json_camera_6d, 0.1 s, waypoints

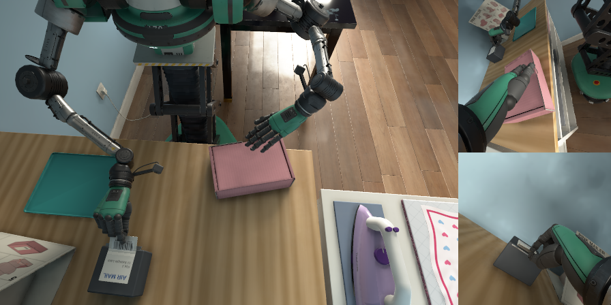R -287 232 632, 3 98 19, 0 19 -98, 0, tips 16 40 123, 18 52 125, 7 44 63, -10 41 57, -21 41 51. L 155 -59 769, 5 45 89, 94 -32 11, 30, tips 55 -104 74, 27 -144 96, 4 -153 102, -18 -145 97, -40 -122 85. Base. Camera 1551, -2 -47 -88
{"right": {"position": [-0.287, 0.232, 0.632], "rotation": [0.999, -0.031, -0.009, -0.002, 0.194, -0.981], "gripper": 0.000, "thumb": [0.016, 0.040, 0.123], "index": [0.018, 0.052, 0.125], "middle": [0.007, 0.044, 0.063], "ring": [-0.010, 0.041, 0.057], "little": [-0.021, 0.041, 0.051]}, "left": {"position": [0.155, -0.059, 0.769], "rotation": [-0.330, -0.835, 0.441, 0.943, -0.316, 0.108], "gripper": 0.030, "thumb": [0.055, -0.104, 0.074], "index": [0.027, -0.144, 0.096], "middle": [0.004, -0.153, 0.102], "ring": [-0.018, -0.145, 0.097], "little": [-0.040, -0.122, 0.085]}, "base": [0.000, 0.000, 0.000]}

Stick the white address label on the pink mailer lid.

{"right": {"position": [-0.289, 0.236, 0.606], "rotation": [0.999, -0.031, -0.007, 0.000, 0.197, -0.980], "gripper": 0.000, "thumb": [0.016, 0.050, 0.120], "index": [0.019, 0.039, 0.120], "middle": [0.007, 0.045, 0.063], "ring": [-0.010, 0.043, 0.056], "little": [-0.021, 0.041, 0.051]}, "left": {"position": [0.155, -0.059, 0.769], "rotation": [-0.340, -0.831, 0.440, 0.939, -0.321, 0.120], "gripper": 0.029, "thumb": [0.055, -0.103, 0.074], "index": [0.027, -0.144, 0.097], "middle": [0.004, -0.153, 0.102], "ring": [-0.018, -0.145, 0.097], "little": [-0.040, -0.122, 0.085]}, "base": [0.000, 0.000, 0.000]}
